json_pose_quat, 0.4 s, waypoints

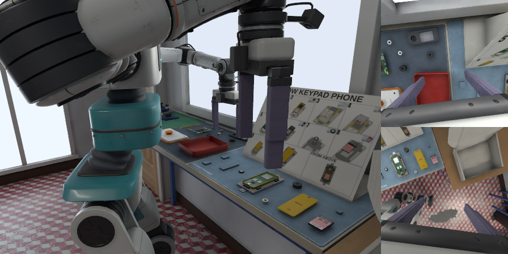R 312 -400 1034, 0 0 -100, 0 -100 0, 128. L 396 225 865, 0 -1 -100, 51 -86 1, 128. Base. Camera 171 -805 1187, 7 96 -28, 100 -8 -3
{"right": {"position": [0.312, -0.400, 1.034], "rotation": [0.000, -1.000, 0.000, -0.001], "gripper": 0.128}, "left": {"position": [0.396, 0.225, 0.865], "rotation": [0.004, 0.964, 0.265, -0.001], "gripper": 0.128}, "base": [0.000, 0.000, 0.000]}

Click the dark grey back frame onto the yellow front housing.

{"right": {"position": [0.312, -0.400, 1.033], "rotation": [0.000, -1.000, 0.000, 0.000]}, "left": {"position": [0.481, 0.342, 0.848], "rotation": [-0.002, 0.962, 0.274, 0.001]}}
